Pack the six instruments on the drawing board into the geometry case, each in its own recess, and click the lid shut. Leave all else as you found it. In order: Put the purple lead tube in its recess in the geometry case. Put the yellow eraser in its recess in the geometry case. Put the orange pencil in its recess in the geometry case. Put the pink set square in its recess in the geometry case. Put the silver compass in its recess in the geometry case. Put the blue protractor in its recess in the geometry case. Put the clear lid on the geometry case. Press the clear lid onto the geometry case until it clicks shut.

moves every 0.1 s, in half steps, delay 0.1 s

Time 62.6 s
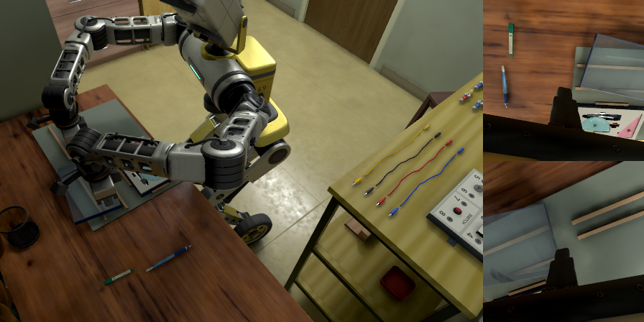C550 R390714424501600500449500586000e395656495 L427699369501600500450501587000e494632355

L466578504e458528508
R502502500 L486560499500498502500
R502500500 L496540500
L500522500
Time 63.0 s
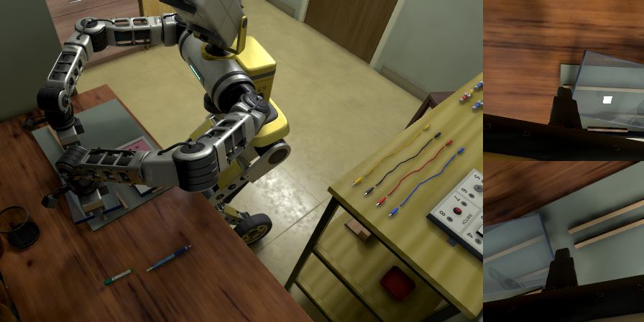C550 R389716424501600500449500586000e395656495 L420713369501600500450500586000e488638356

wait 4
L500500500
hold
hold
R500512498500502502500 L500512502
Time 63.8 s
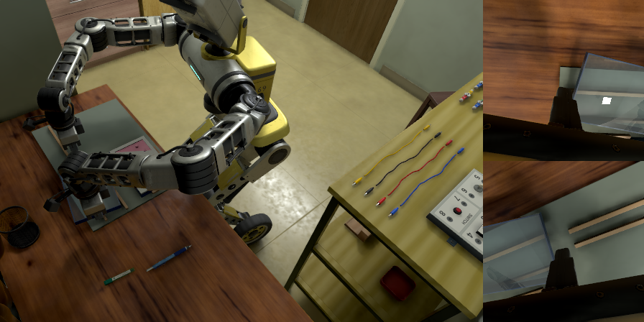C550 R389716424501600500450500586000e395656495 L420715370500600500450500586000e488638356

R502524496 L498526504
R504528494 L498530506500502500500
R504524492 L496524506
R504516492 L496516508
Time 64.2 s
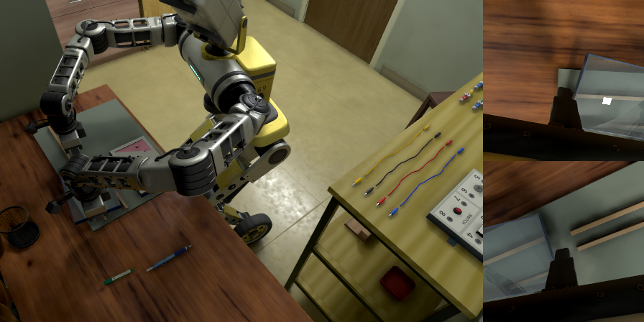C550 R390720423500600500450500587000e396658494 L420720370500600500450500587000e487640356

R504510492 L494510508
R504504492 L496502508
R504502492 L496500508
hold
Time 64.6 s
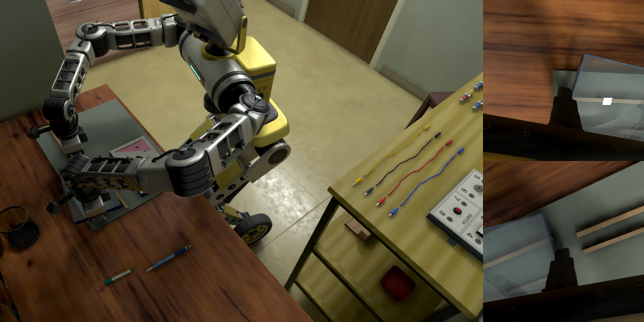C550 R391722421500600500450500587000e396659492 L419722372500600500450500587000e485641357

R502498496
R502492496 L498492504
R504482498 L500482504
R508464502 L506466508
